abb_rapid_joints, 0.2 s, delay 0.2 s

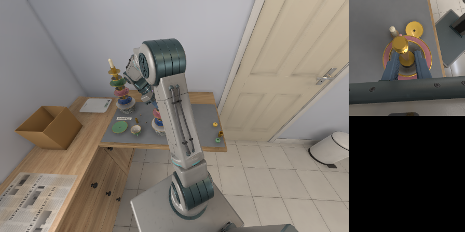R joints 8 28 10 99 -29 79 -37, 493 -99 1046, -36 -41 -84, -77 64 2, 26. Torso joints 543. Base. Head -31 48. Camera -8 109 1553, 58 -35 -74, -52 -86 0
MoveAbsJ [8.2,28.0,9.8,98.9,-28.9,79.4,-37.1], vmax, fine, tool0;
g_MoveTo 26.1;
Set_torso [542.5];
Set_base [0.0,0.0,0.0];
Set_head [-31.0,47.6];

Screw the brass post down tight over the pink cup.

MoveAbsJ [9.0,31.8,6.9,93.4,-20.8,85.1,-26.4], vmax, fine, tool0;
g_MoveTo 12.1;
Set_head [-30.9,47.6];
